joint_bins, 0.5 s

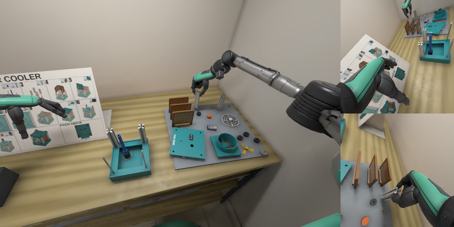R joints 77 45 -73 54 105 -60 -51, 633 -302 131, 0 -1 -100, 64 77 0, 5, tips 15 32 124, 16 62 126, 7 43 66, -10 41 59, -22 40 54. L joints 49 63 -35 87 99 -77 -35, 501 322 192, -13 -11 -98, -64 77 0, 96, tips 15 12 123, 21 -106 124, 4 -106 125, -13 -107 122, -28 -104 102. Torso joints 310. Base. Head -14 41. Camera 109 -20 549, 69 -18 -70, -23 -97 1

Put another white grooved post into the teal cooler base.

145 134 130 141 123 112 144 0 128 128 128 128 128 128 128 128 128 128 128 128 128 128 128 128 128 128 128 128 128 128 255 128 128 128 128 128 128 128 128 128 128 128 128 128 128 128 128 128 128 128 128 128
